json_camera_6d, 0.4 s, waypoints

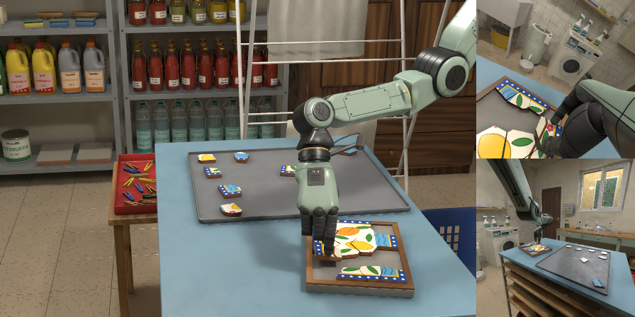R 180 172 1365, 8 92 38, -11 39 -92, 14, tips 19 33 149, 22 77 151, 8 54 76, -14 51 67. Base. Camera 758, 1 -92 -39
{"arm": {"position": [0.180, 0.172, 1.365], "rotation": [0.990, -0.033, -0.133, -0.110, 0.386, -0.916], "gripper": 0.014, "thumb": [0.019, 0.033, 0.149], "index": [0.022, 0.077, 0.151], "middle": [0.008, 0.054, 0.076], "ring": [-0.014, 0.051, 0.067]}, "base": [0.000, 0.000, 0.000]}

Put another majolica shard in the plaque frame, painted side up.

{"arm": {"position": [0.179, 0.174, 1.365], "rotation": [0.983, -0.054, -0.176, -0.143, 0.381, -0.913], "gripper": 0.000, "thumb": [0.021, 0.052, 0.144], "index": [0.024, 0.058, 0.145], "middle": [0.008, 0.054, 0.077], "ring": [-0.013, 0.051, 0.068]}, "base": [0.000, 0.000, 0.000]}
